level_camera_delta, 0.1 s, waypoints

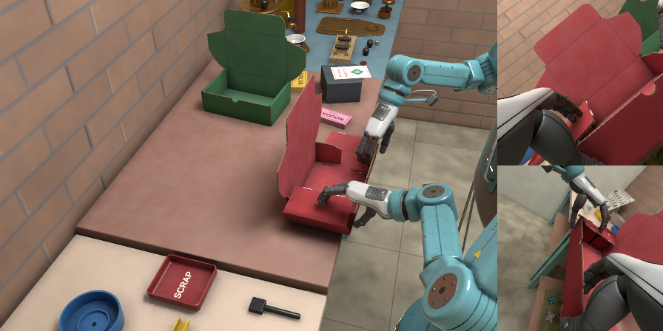R 286 794 984, 0 100 0, -73 0 -69, 51, tips 15 14 124, 21 81 126, 4 79 125. L 170 786 778, -42 86 29, 78 51 -36, 77, tips 15 -1 125, 21 -92 126, 5 -93 125. Base. Camera 849, -3 64 77, 100 5 0

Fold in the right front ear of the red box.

R499501500500499500499t500500500i500496500m500499500 L502518498498500495485t500500500i500501500m499516500 B500500500
